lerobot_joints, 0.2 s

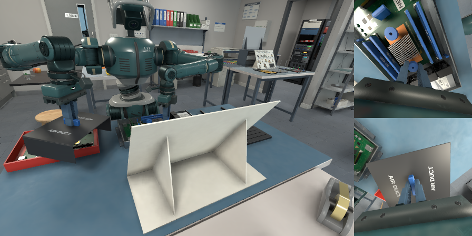R joints 96 50 -85 87 -89 101 -18, 510 -300 162, 0 -5 -100, 82 -57 3, 11. L joints 90 29 -95 110 -92 85 -51, 396 68 60, 0 0 -100, -73 68 0, 23. Torso joints 400. Base. Camera 1068 -214 419, -80 40 -44, 43 90 5
{"right_j1.pos": 95.9, "right_j2.pos": 50.0, "right_j3.pos": -85.1, "right_j4.pos": 87.1, "right_j5.pos": -88.9, "right_j6.pos": 101.2, "right_j7.pos": -17.7, "right_grip.pos": 10, "left_j1.pos": 90.2, "left_j2.pos": 28.8, "left_j3.pos": -95.3, "left_j4.pos": 110.2, "left_j5.pos": -91.8, "left_j6.pos": 84.9, "left_j7.pos": -51.5, "left_grip.pos": 20, "t1.pos": 400.3, "forward.pos": 0.0, "left.pos": 0.0, "turn_left.pos": 0.0}

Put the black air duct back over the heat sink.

{"right_j1.pos": 95.8, "right_j2.pos": 50.5, "right_j3.pos": -84.6, "right_j4.pos": 91.4, "right_j5.pos": -88.1, "right_j6.pos": 101.6, "right_j7.pos": -22.8, "right_grip.pos": 0, "left_j1.pos": 90.4, "left_j2.pos": 28.6, "left_j3.pos": -95.7, "left_j4.pos": 110.2, "left_j5.pos": -91.9, "left_j6.pos": 85.0, "left_j7.pos": -79.4, "left_grip.pos": 15, "t1.pos": 401.1, "forward.pos": -0.1, "left.pos": 0.2, "turn_left.pos": 0.0}
